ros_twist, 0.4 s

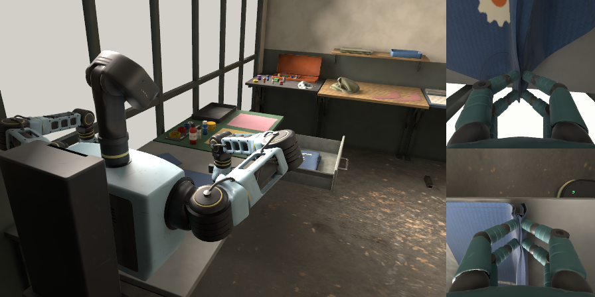R 507 -49 847, 10 1 -100, -99 -9 -10, 2, tips 18 -10 129, 19 8 128, -19 9 129, -19 -9 129. L 454 545 845, 10 0 -99, -99 -9 -10, 2, tips 18 9 129, 19 -9 129, -19 -9 129, -19 8 129. Base. Camera -461 -528 1512, 82 41 -40, 46 -89 3

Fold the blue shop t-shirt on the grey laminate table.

right_twist: {linear: {x: 0.054, y: 0.005, z: 0.068}, angular: {x: 0.00, y: -0.08, z: 0.00}}
right_gripper: {position: 0.000}
right_thumb: {thumb_x: 0.000, thumb_y: 0.000, thumb_z: 0.000}
right_index: {index_x: 0.000, index_y: 0.000, index_z: 0.000}
right_middle: {middle_x: 0.000, middle_y: 0.000, middle_z: 0.000}
right_ring: {ring_x: 0.000, ring_y: 0.000, ring_z: 0.000}
left_twist: {linear: {x: 0.054, y: 0.004, z: 0.065}, angular: {x: 0.00, y: -0.09, z: 0.00}}
left_gripper: {position: 0.000}
left_thumb: {thumb_x: 0.000, thumb_y: 0.000, thumb_z: 0.000}
left_index: {index_x: 0.000, index_y: 0.000, index_z: 0.000}
left_middle: {middle_x: 0.000, middle_y: 0.000, middle_z: 0.000}
left_ring: {ring_x: 0.000, ring_y: 0.000, ring_z: 0.000}
cmd_vel: {linear: {x: 0.000, y: 0.000}, angular: {z: 0.000}}
